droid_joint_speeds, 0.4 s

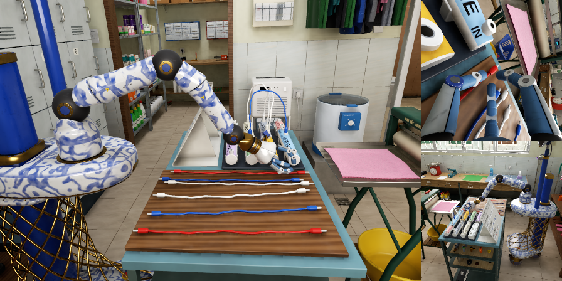R joints -6 64 3 83 4 -24 54, 790 101 850, 83 11 -54, 38 -82 42, 20, tips 0 -19 146, 15 9 146, -16 9 147. Torso joints 561. Base. Camera 570 -877 1345, -7 93 -37, 100 6 -4

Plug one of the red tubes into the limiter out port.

[0.21, 0.21, 0.22, -0.30, -0.40, 0.13, 0.03, 0.85, 0.000, 0.000, 0.000, 0.000, 0.000, 0.000, 0.000, 0.000, 0.000, 0.000, 0.000, 0.000, 0.000]
